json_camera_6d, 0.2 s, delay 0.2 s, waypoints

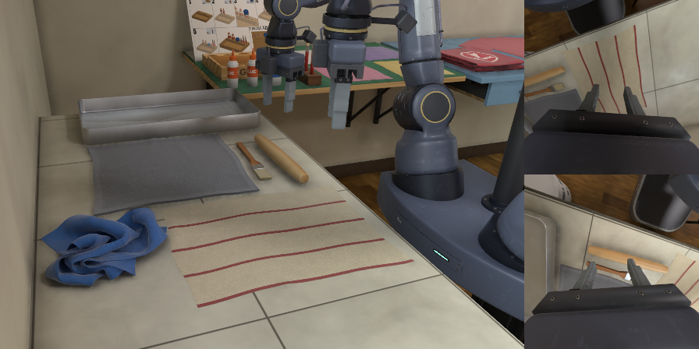R 36 -166 1146, -3 90 44, 70 34 -63, 57. L 117 -93 773, -3 90 44, -2 44 -90, 45. Base. Camera 480, 3 -90 -44
{"right": {"position": [0.036, -0.166, 1.146], "rotation": [0.718, -0.290, 0.632, 0.695, 0.338, -0.634], "gripper": 0.057}, "left": {"position": [0.117, -0.093, 0.773], "rotation": [0.999, 0.039, -0.007, -0.024, 0.441, -0.897], "gripper": 0.045}, "base": [0.000, 0.000, 0.000]}

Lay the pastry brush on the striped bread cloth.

{"right": {"position": [0.024, -0.152, 1.139], "rotation": [0.519, -0.360, 0.775, 0.854, 0.259, -0.452], "gripper": 0.032}, "left": {"position": [0.143, -0.074, 0.749], "rotation": [0.958, 0.153, -0.241, -0.284, 0.415, -0.864], "gripper": 0.045}, "base": [0.000, 0.000, 0.000]}
